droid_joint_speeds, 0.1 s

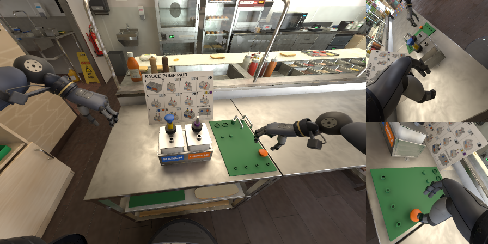R joints 82 82 -91 106 107 -50 -34, 476 -351 100, 0 1 -100, 65 76 0, 51, tips 15 14 124, 24 80 126, 6 80 126, -10 40 66, -21 39 60. L joints 98 76 -85 102 126 -82 -57, 440 322 232, -1 0 -100, -10 100 0, 44, tips 15 -17 124, 23 -76 126, 6 -77 125, -10 -40 66, -21 -39 59. Torso joints 648. Base. Camera 131 4 562, 71 4 -70, 6 -100 0

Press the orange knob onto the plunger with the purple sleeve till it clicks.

[-0.24, 0.00, -0.08, -0.21, 0.17, 0.21, -0.40, 0.47, 0.000, 0.000, 0.000, 0.000, 0.000, 0.000, 0.000, 0.000, 0.000, 0.000, 0.000, 0.000, 0.000, 0.000, 0.000, 0.00, 0.01, 0.00, 0.01, 0.00, 0.00, 0.00, 0.54, 0.000, 0.000, 0.000, 0.000, 0.000, 0.000, 0.000, 0.000, 0.000, 0.000, 0.000, 0.000, 0.000, 0.000, 0.000, 0.000, 0.000, 0.000, 0.00]
